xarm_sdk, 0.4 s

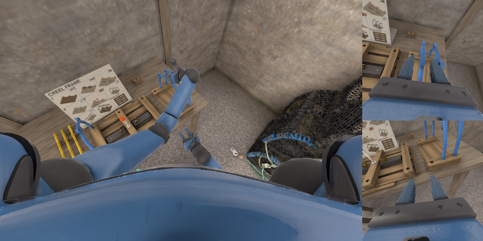R 393 -15 114, 79 45 -42, 50 -87 0, 40. L 700 67 300, 63 52 -57, 64 -77 0, 42. Base. Head 0 63. Camera 93 0 874, 45 0 -89, 0 -100 0
right.set_servo_cartesian([393.1, -15.5, 113.9, 179.8, -65.2, 30.1])
right.set_gripper_position(362)
left.set_servo_cartesian([700.2, 66.6, 299.7, 179.6, -54.9, 40.1])
left.set_gripper_position(379)
base.move(0.0, 0.0, 0.0)
head.move(0.1, 63.0)

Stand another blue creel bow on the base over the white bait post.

right.set_servo_cartesian([393.2, -15.5, 113.8, 179.8, -65.2, 30.1])
left.set_servo_cartesian([703.2, 67.4, 295.2, 179.7, -54.9, 40.0])
base.move(0.0, -0.1, 0.0)
head.move(0.0, 63.0)
